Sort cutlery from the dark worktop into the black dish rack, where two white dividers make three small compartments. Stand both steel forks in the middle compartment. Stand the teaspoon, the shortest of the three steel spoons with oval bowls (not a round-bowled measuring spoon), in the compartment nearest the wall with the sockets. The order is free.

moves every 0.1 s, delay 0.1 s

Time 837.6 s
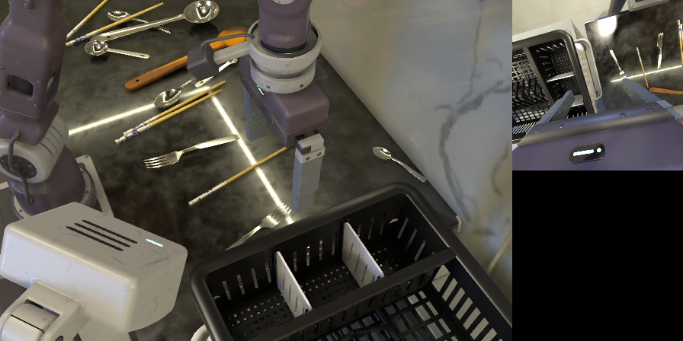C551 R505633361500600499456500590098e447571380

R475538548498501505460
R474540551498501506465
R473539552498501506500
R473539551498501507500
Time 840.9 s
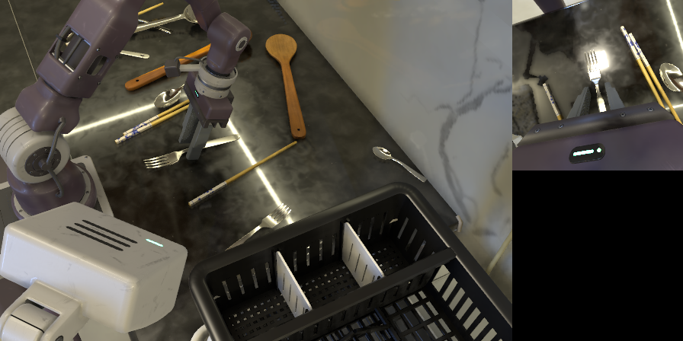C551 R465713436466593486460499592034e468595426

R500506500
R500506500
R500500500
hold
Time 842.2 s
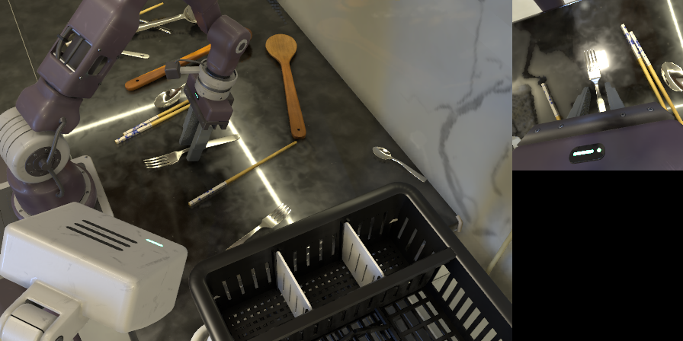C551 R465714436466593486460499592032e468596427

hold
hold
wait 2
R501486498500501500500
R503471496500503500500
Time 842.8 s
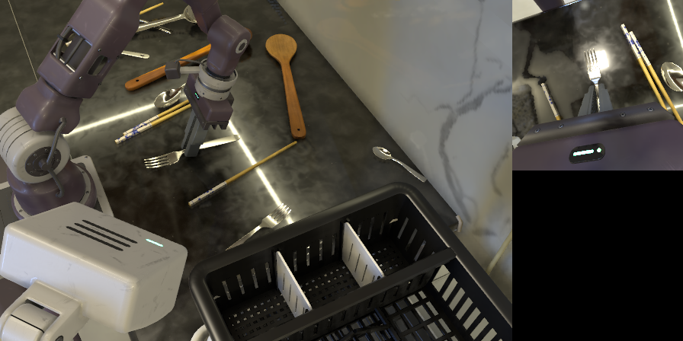C551 R465713436466593486460499592009e468596427

R507456489500506499500
R512449480500510498500
R518448469501515496500
R524452461501519495500
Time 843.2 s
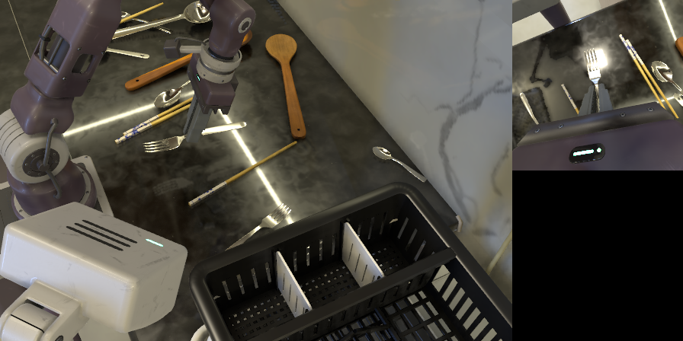C551 R468696431467594490469499595009e462585417

R527457456500521494500
R529459454500522494500
R529459452499523493500
R530461452499523492500
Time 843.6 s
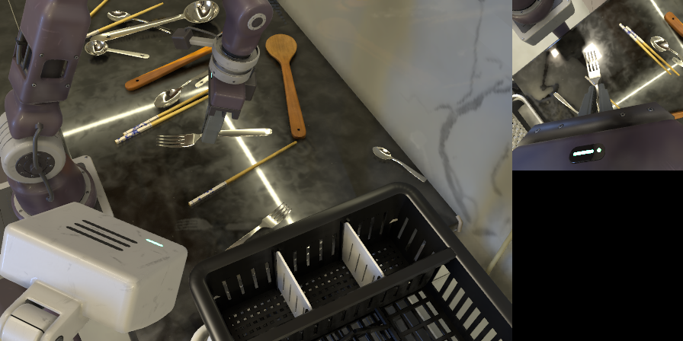C551 R479678414474597501498499600009e453574401

R530461451498522491500
R531461450497522491500
R531461450495522490500
R531461450495522489500
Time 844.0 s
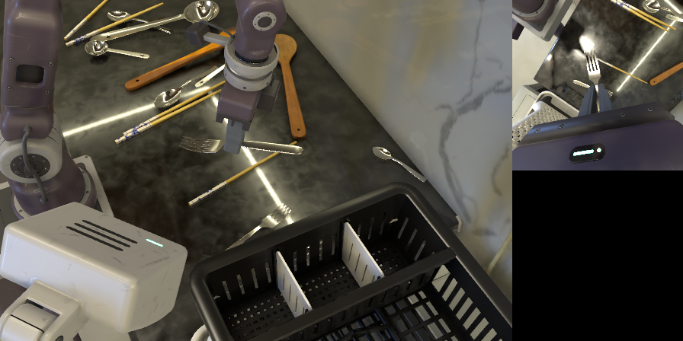C551 R492663395486599505528499596009e445570392

R532461448494522489500
R532462447493522489500
R532463447491522489500
R532462446490521488500
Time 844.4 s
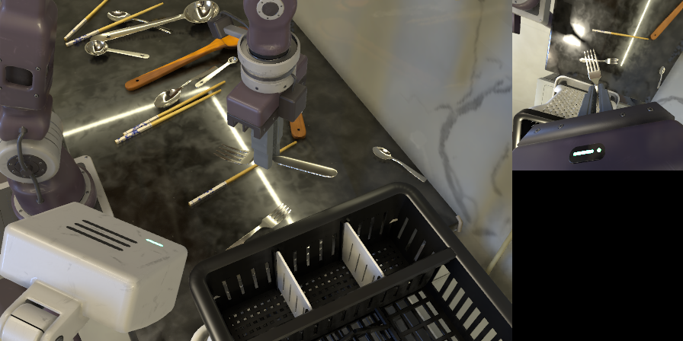C551 R504647375502600499555500583009e443569388

R532462445488521488500
R531463444487521488500
R531463444485520488500
R530465445484519489500
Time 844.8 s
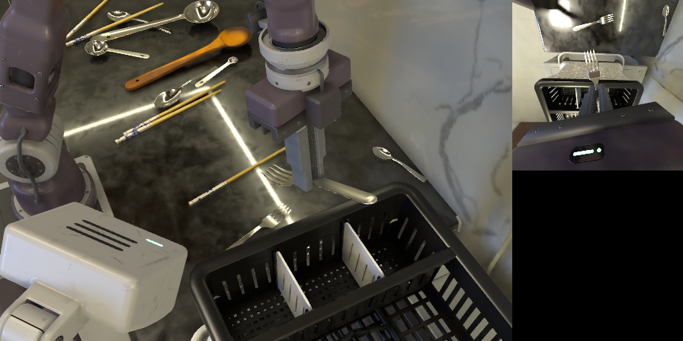C551 R517633354515597482577500564009e447570386

R527475450485517490500
R523489457487514492500
R517506468491509495500
R512516478495505497500
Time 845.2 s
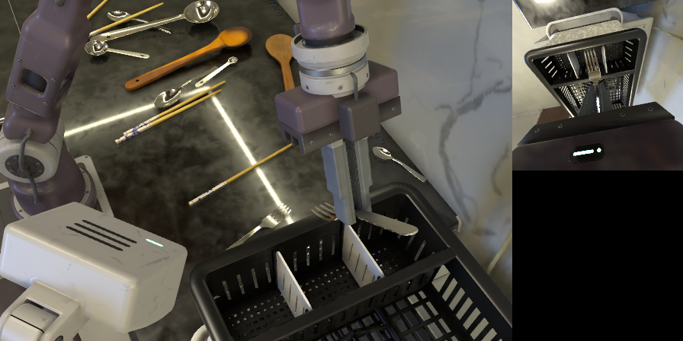C551 R527625336520590462589500546009e456574385

R506515488
hold
R500501499499500500500
hold
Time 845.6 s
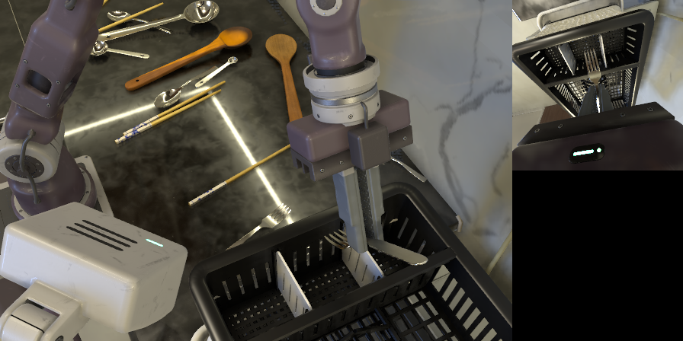C551 R529629332520589459590500544009e459576385

hold
R501514500
R501529500
R500540500
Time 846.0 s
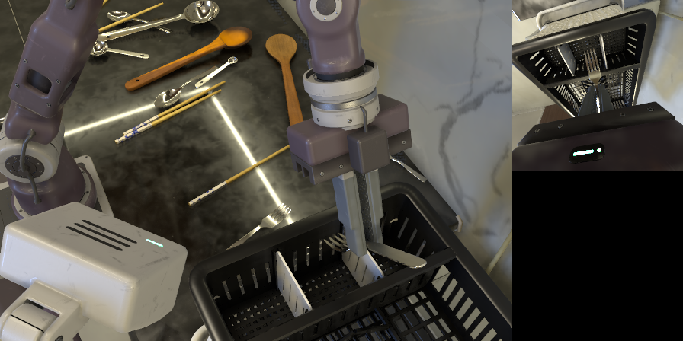C551 R529633331520589458590500544009e459576385

R500541501
R499535503
R499527503
R498520503
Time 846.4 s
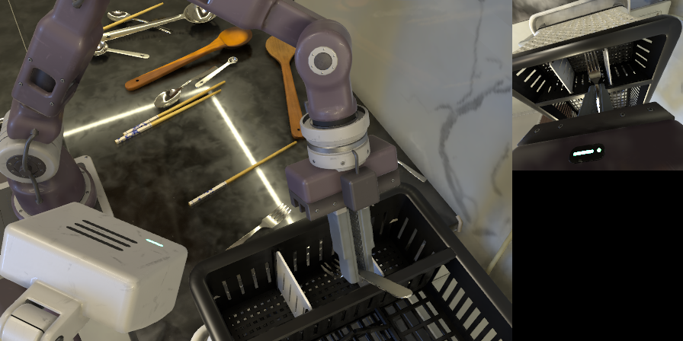C551 R529648332520589458590500544009e460577387

R499515503
R499508502
R500503501
hold
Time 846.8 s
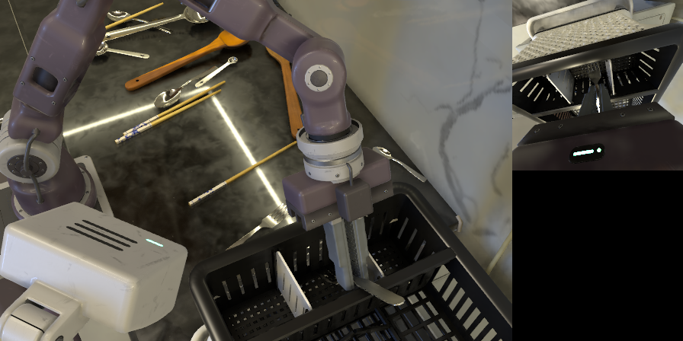C551 R529653333520589458590500544009e461577388

hold
R500500500500500500511
hold
hold
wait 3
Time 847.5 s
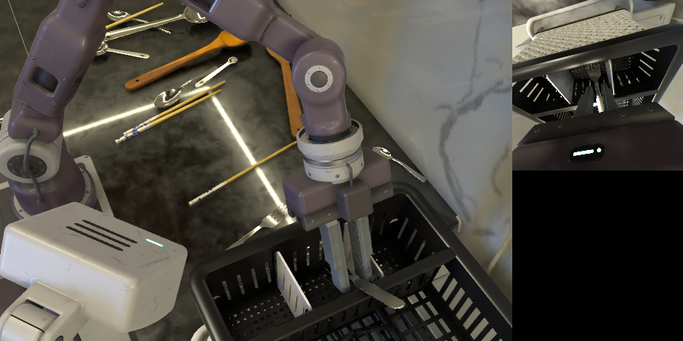C551 R529653333520589458590500544020e461577388

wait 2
R498487505
R495474511
R494463518
R495462523500499500521
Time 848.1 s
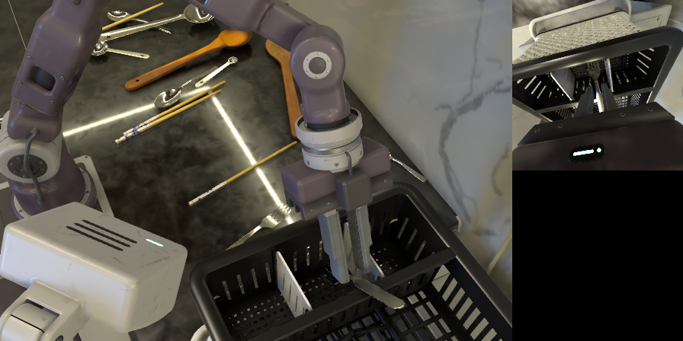C551 R528648335520589458590500544020e459576389

R500471531499497500500
R505486538498495499500
R512503547497492499500e492497513
R516514554497491498500
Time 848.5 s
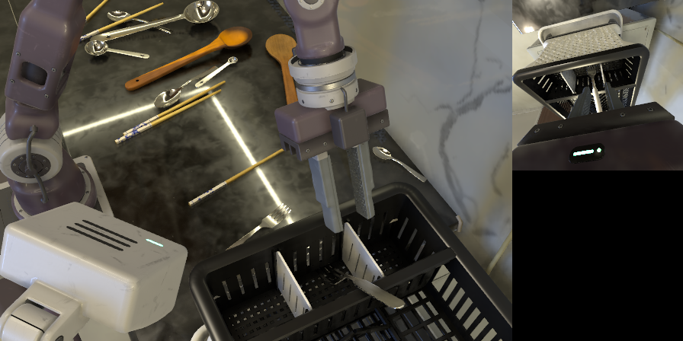C551 R527637346522588458588500547040e452573392

R518522556496490498500
R519526558497489497500
R518529556497489497500
R518532556497489497500
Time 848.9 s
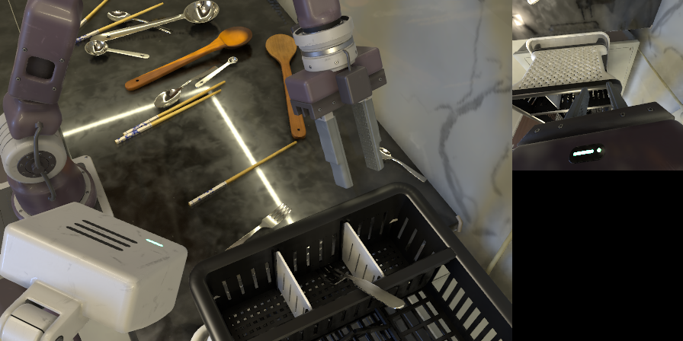C551 R534644368531585457581500559041e452574400

R518534555497489497500
R518536553498489497500
R517538552498490497500
R517538551498490497500
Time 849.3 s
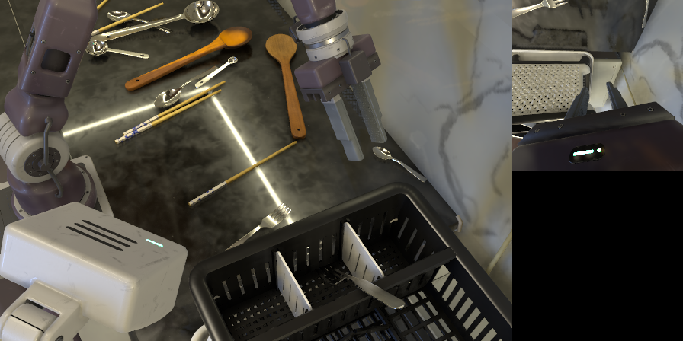C551 R540658391540582458572501570041e456579412

R517539551497489496500
R517541550498489496500
R516542549498489496500
R518543546498490496500
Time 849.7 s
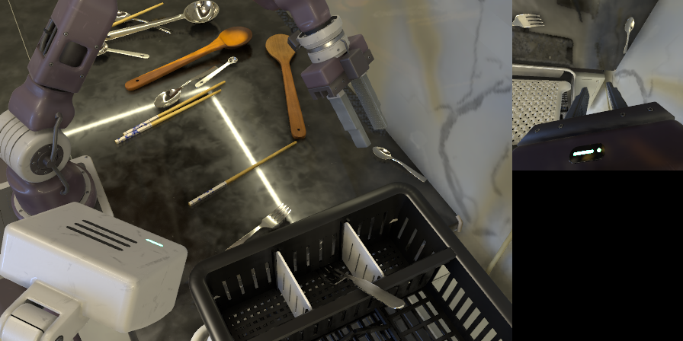C551 R547674411549578461561501579041e460589427

R522546539498491497500
R526549531499493497500e520546524
R527545517500495498500
R527539507
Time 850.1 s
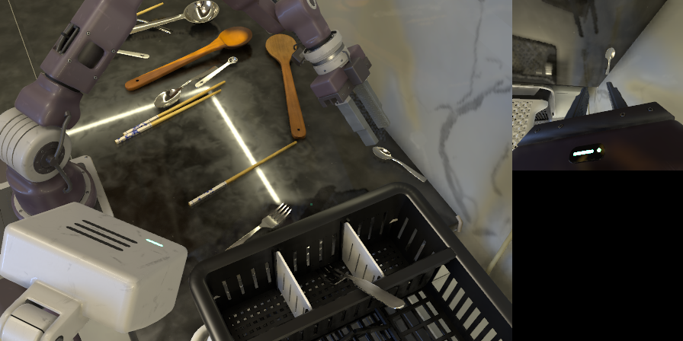C551 R554692427556575465552501585041e465606440

R524531500
R518523497
R511513497
hold
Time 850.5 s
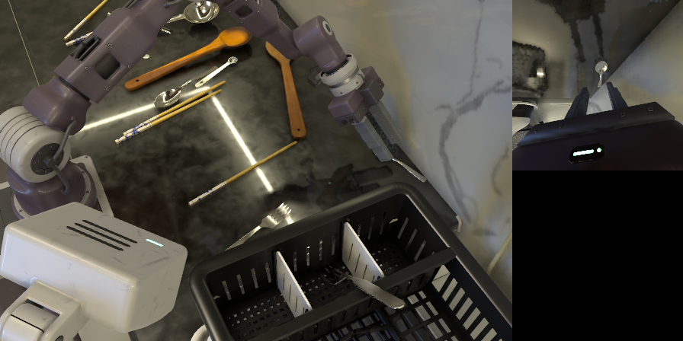C551 R563705429558574466550501587041e474619441

hold
hold
hold
R501501499
R501503499
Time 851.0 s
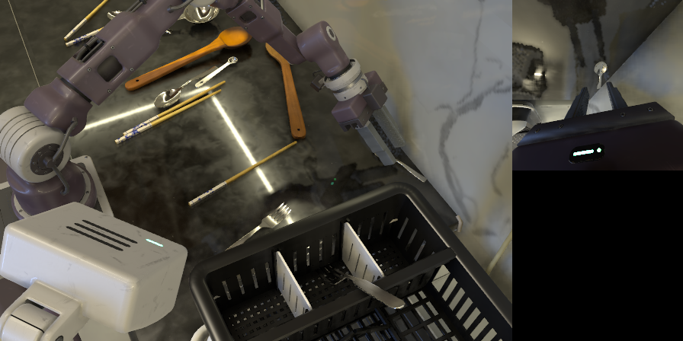C551 R564706428558574467550500587041e474620441

R501505499
R501506499
R501506499
R501505499
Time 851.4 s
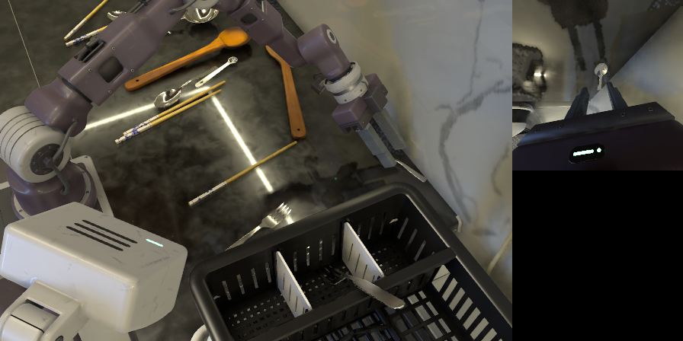C551 R564708428558574467550500587041e475622441

R500505500
R500506500
R500506500
R500506500
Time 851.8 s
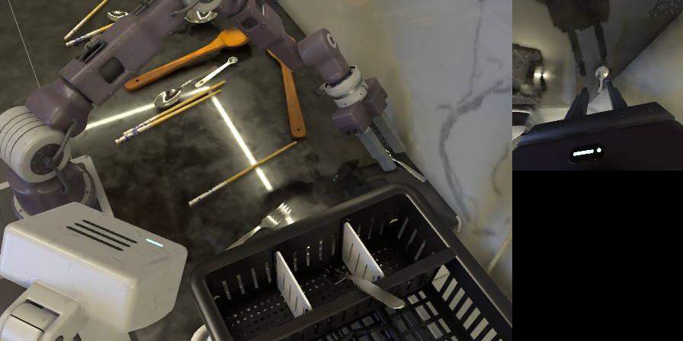C551 R565710428558574467550500587041e475624442

R500506500
R500506501
R500505500
R500506500
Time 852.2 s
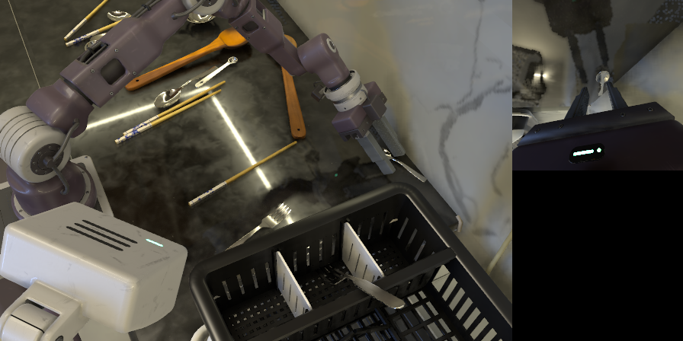C551 R565713428558574467550500587041e476626442

hold
R500500500
hold
hold
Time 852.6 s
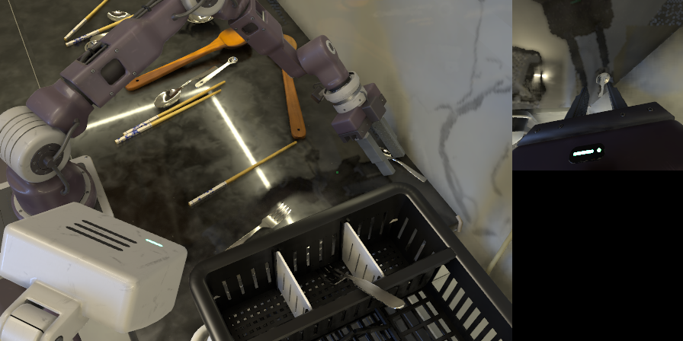C551 R565713428558574467550500587040e475626443

hold
hold
hold
R500500500500500500460
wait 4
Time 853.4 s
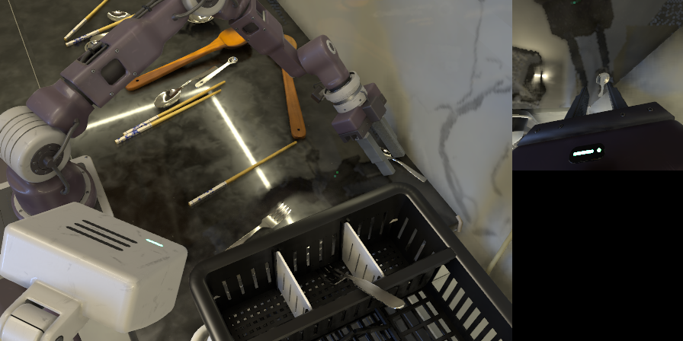C551 R565713428558574467550500587035e476626443

hold
hold
hold
R494487497500499500500
R488473494500497501500
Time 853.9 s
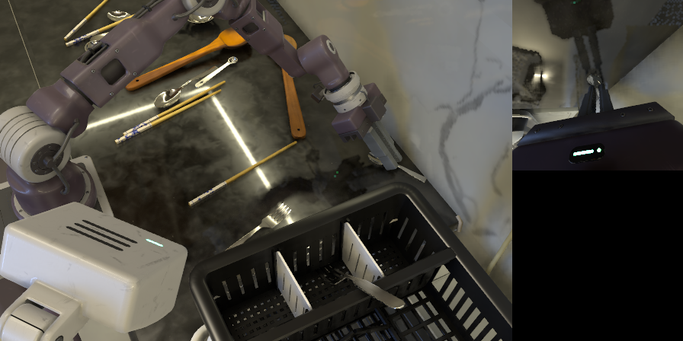C551 R565713428558574467550500587010e476626443

R483458490501491503500
R481453487502485505500
R481456485503478508500
R483464486503475510500
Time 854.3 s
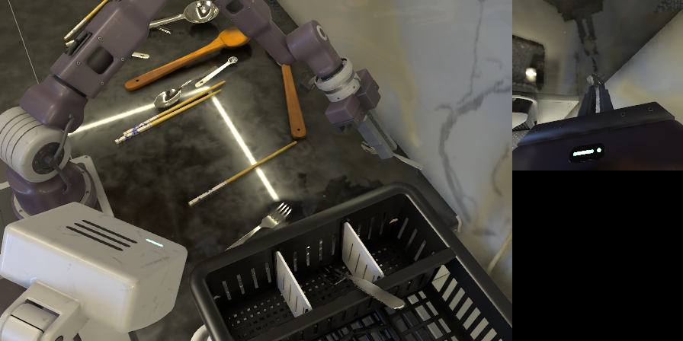C551 R559699425559577475539500592010e469610440

R486471486502473510500
R487476488501474510500
R489478489500474510500
R490475489500474509500e508479409
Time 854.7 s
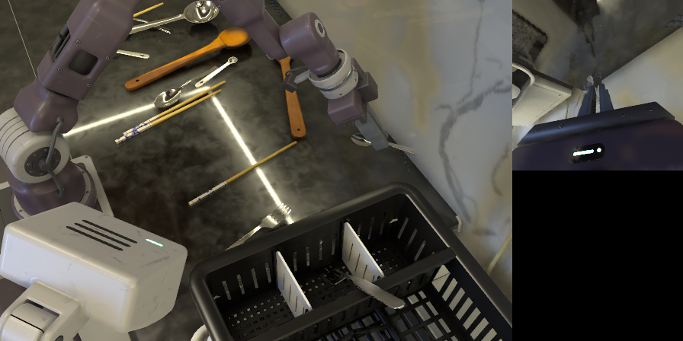C551 R553687419554584497505500600010e469590416

R489474489499473509500
R487475489498472510500
R486474488497472510500
R486473487497472510500
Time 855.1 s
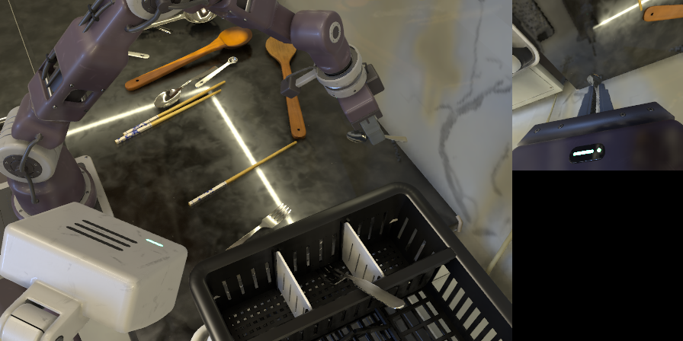C551 R548677415542590512469502595010e472584385

R486474487496471510500
R487473485495471510500
R487473483494471509500
R487473481493472508500
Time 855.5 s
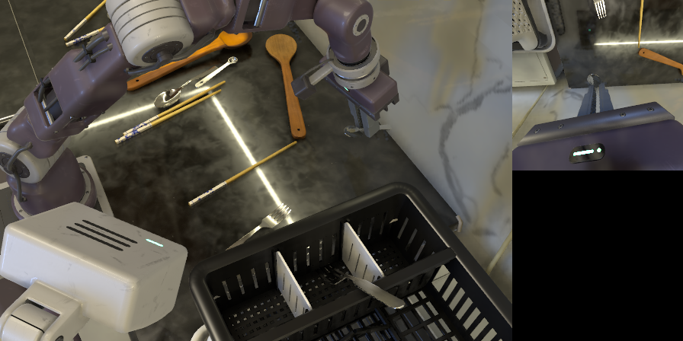C551 R543666409524595519435501576010e473587370

R488473479492472507500
R489473477491472507500
R490473475489472507500
R491472473488472506500e510508507
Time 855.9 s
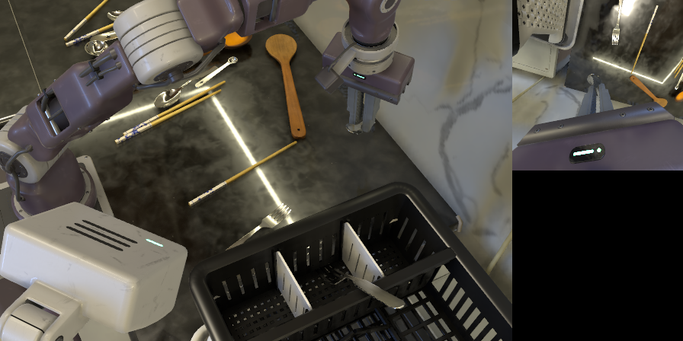C551 R539655401509599515412501547010e475590367

R493471471487473504500e508505508
R494471467486474503500
R496471464484474502500
R498471461483475501500
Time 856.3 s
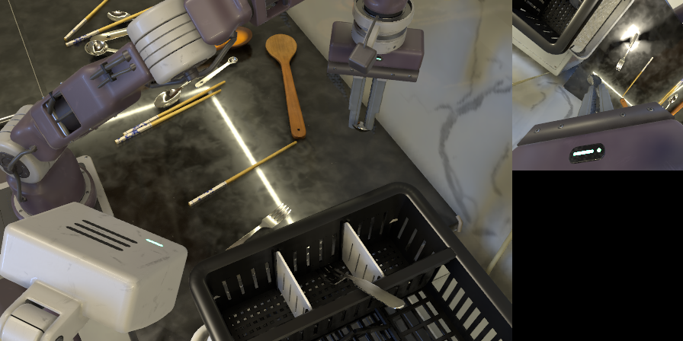C551 R536644390501600499401501512010e478591370

R501470456482476499500
R503469451481477498500e487488500
R506469445480479496500
R509471441479482494500
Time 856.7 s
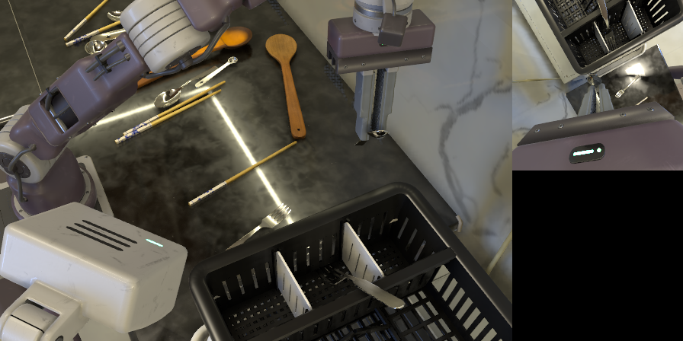C551 R536633373506597476402501478010e475589372

R512479443481486494500
R512491452485491494500e482489489
R511506462489494495500e485491492
R508519474494497497500e488492496
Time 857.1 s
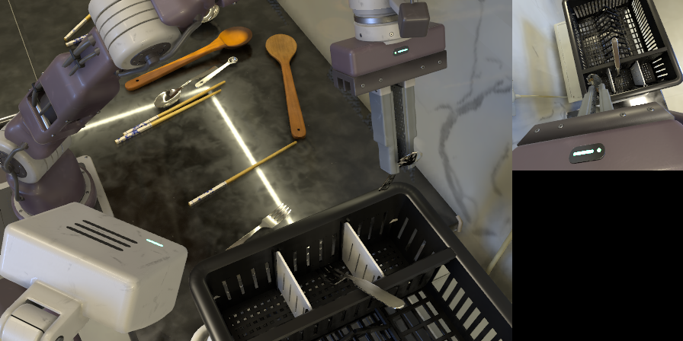C551 R541624352520587456409500459010e469584367

R505520485e493496499
R502511494499500499500
hold
hold
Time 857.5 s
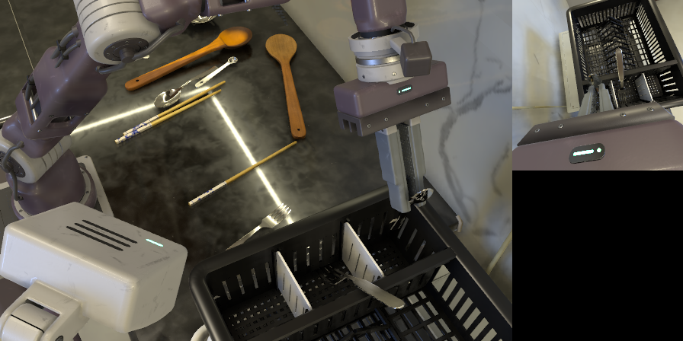C551 R543630345524584452410500456010e465582367

R500502499
R501514498e499499501
R503528496
R504538494
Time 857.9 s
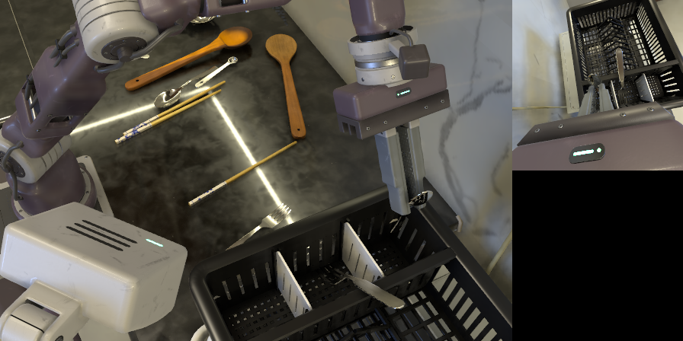C551 R543632345524584451410500456010e465582367

R504540493501499500500e504504497
R503535494e504503501
R503527495
R502520496
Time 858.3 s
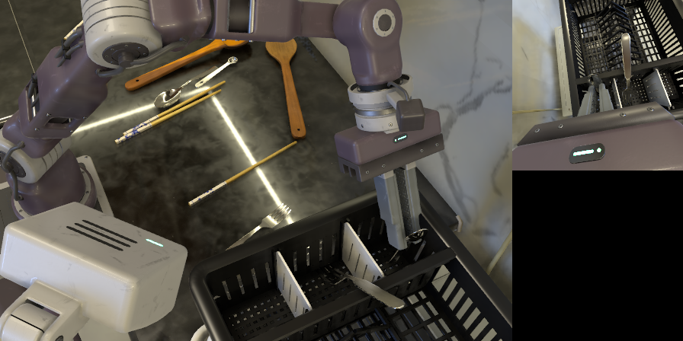C551 R545647343524584452410500456010e467583366

R502514496
R501508498
hold
hold
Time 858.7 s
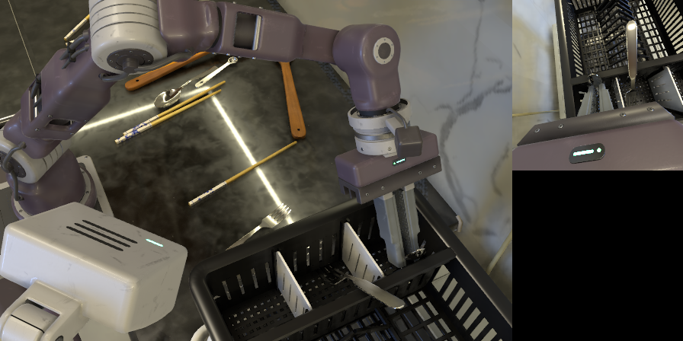C551 R546653341524584452410500456010e468584365

R500501500500500501516
hold
hold
hold
